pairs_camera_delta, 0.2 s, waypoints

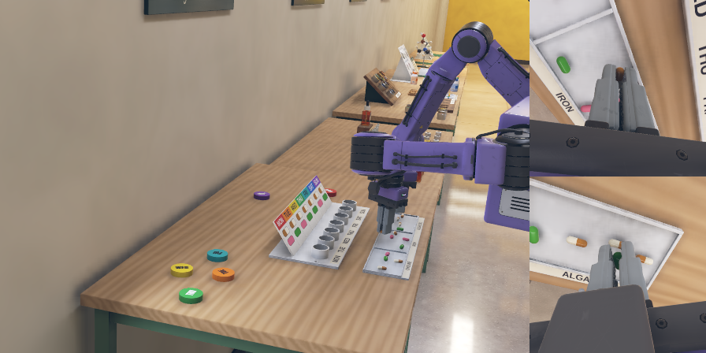R 396 92 2051, -7 96 27, -21 -28 94, 9. L 321 139 1866, -6 96 28, -66 -25 71, 7. Base. Camera 660, 6 -96 -27

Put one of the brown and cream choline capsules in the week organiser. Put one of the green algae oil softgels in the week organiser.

R: position x=-49 y=-17 z=+20 rotation rx=+1.3 ry=-20.2 rz=-5.7 grip=-1 | L: position x=-55 y=-11 z=-2 rotation rx=+0.7 ry=-10.6 rz=-3.0 grip=-2
